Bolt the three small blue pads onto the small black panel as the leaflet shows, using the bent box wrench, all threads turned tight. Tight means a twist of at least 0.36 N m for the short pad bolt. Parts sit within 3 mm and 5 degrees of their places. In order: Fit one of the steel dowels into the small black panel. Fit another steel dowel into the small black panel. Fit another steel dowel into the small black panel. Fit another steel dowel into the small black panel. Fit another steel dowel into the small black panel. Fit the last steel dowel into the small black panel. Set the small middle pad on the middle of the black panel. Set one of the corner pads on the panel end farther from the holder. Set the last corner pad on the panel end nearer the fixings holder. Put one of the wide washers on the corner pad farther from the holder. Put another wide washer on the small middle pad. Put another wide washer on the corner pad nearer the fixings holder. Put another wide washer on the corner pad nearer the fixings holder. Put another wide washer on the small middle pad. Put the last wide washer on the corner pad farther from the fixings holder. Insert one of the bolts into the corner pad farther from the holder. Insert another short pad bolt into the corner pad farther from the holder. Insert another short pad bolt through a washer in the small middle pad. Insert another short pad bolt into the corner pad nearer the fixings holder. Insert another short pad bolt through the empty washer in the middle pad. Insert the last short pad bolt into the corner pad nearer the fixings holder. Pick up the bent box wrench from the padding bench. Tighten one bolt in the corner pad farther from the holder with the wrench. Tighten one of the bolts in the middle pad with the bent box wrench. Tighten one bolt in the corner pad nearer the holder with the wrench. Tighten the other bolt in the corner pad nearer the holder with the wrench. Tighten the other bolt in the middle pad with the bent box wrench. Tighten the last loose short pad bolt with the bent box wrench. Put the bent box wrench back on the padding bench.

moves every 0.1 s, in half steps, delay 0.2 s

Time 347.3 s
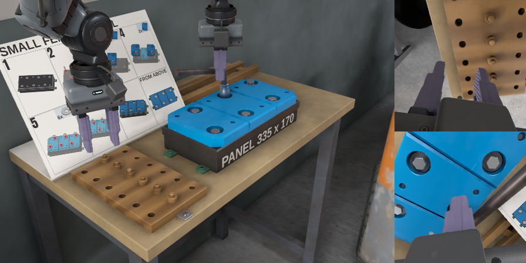C529 R508595488500600500400500497000e595524500 L454603423500600500589500546040e466499354

R559500607500496500500
R604502559501496501500
R622500504501496501500
R604502444501496499500e603462502
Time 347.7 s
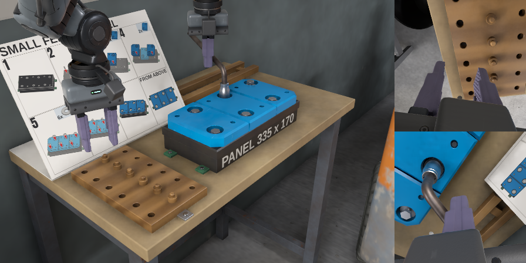C529 R511595511500600499400500495000e602522494 L454603423500600500589500546040e466499354

R562500399500496500500
R497500380500496500500
R446500392500496500500
R400500443500496500500
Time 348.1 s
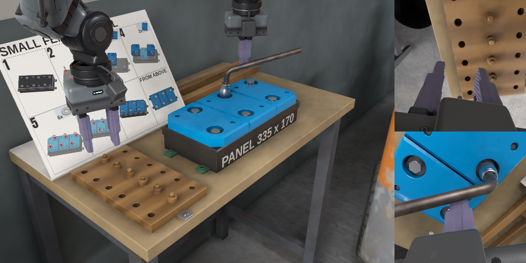C529 R529595496500600499400500491000e615517501 L454603423500600500589500546040e466499354

R377500494499496499500
R393498556499496499500
R436498601500496500500
R504500619499496501500
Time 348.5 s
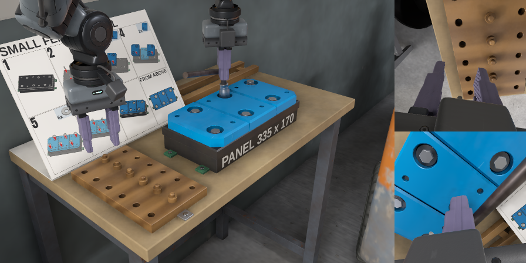C529 R508595488500600500401500488000e594524500 L454603423500600500589500546040e466499354

R560500605499496501500
R606500555501496501500
R620500500503496500500
R602500443501496499500
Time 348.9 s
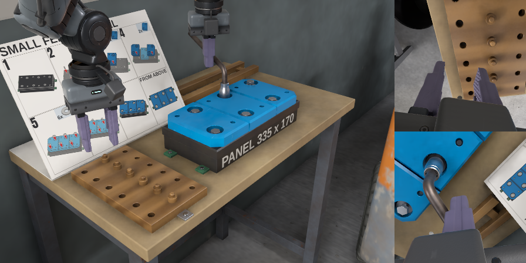C529 R512595511500600499401500485000e603522493 L454603423500600500589500546040e466499354

R557500397500496500500
R494500380
R441500393499496499500
R394500445500496500500
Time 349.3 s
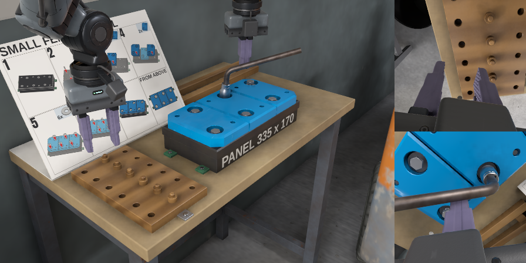C529 R529595496500600500402500482000e615517503 L454603423500600500589500546040e466499354

R377500500500496500500
R397498560
R441498604497496500500
R509500618499496501500
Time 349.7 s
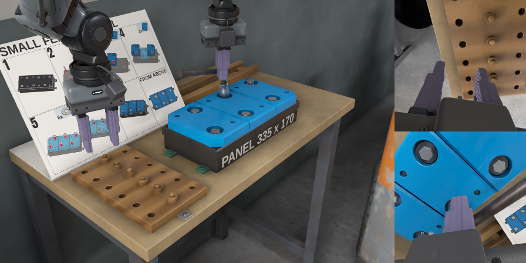C529 R507595489500600500402500480000e594524501 L454603423500600500589500546040e466499354

R564500604501496501500
R607500553503496500500
R620500497501496499500e610466474
R597502437501496499500
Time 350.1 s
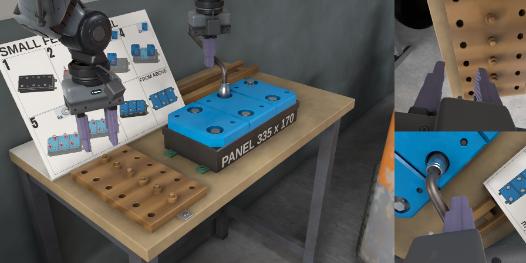C529 R512595511499600499403499477000e603522494 L454603423500600500589500546040e466499354

R552500391500496500500
R493500384500496500500
R438500399500496500500
R394500448500496500500
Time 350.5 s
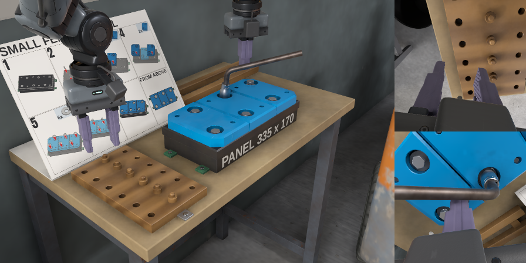C529 R529595495500600500403500474000e615518502 L454603423500600500589500546040e465499354

R377500503500496500500
R400498563497496500500
R447498607497496500500
R514500618500496500500
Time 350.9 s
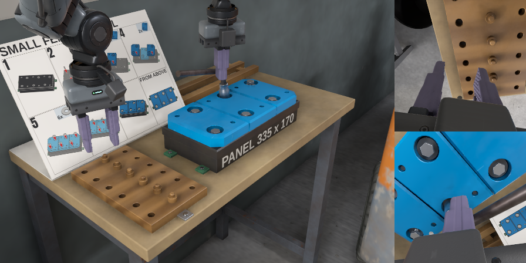C529 R507595489500600500404500471000e594524500 L454603423500600500589500546040e465499354

R569500600501496501500
R610502548501496501500
R621502491
R594500434501496499500
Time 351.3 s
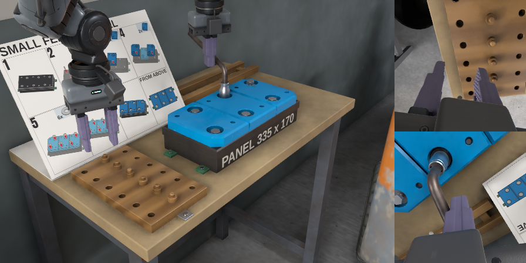C529 R513595511500600499405499468000e604522494 L454603423500600500589500546040e465499354

R553498396500496500500e562474552
R516500403500496500500e518492554
R488500432e482508539
R473500457
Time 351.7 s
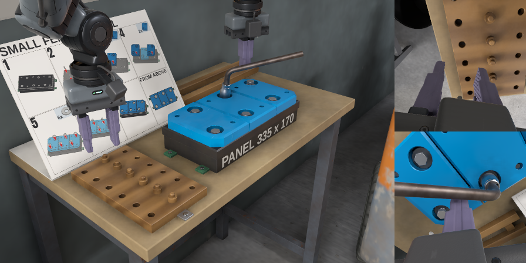C529 R530595496500600500406500466000e618516502 L454603423500600500589500546040e465499354

R474496469
R488482484
R496464501500498500540
R488464517507494502500
